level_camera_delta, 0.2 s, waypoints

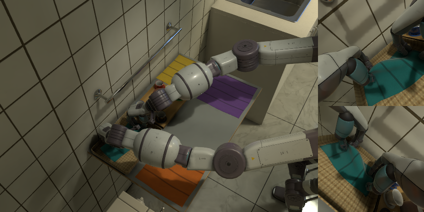R -134 1253 891, 0 100 0, -92 0 39, 29, tips 23 34 153, 30 84 154, 6 82 154. L -261 1244 784, -4 100 4, 68 6 -73, 13, tips 21 -41 153, 30 -75 155, 6 -74 155. Base. Camera 1278, -2 78 63, 100 2 0

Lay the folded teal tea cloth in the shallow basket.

R500504501500500500501t499500501i500500500m500500500 L498501502502500501503t500502500i500497500m500497500 B500500500
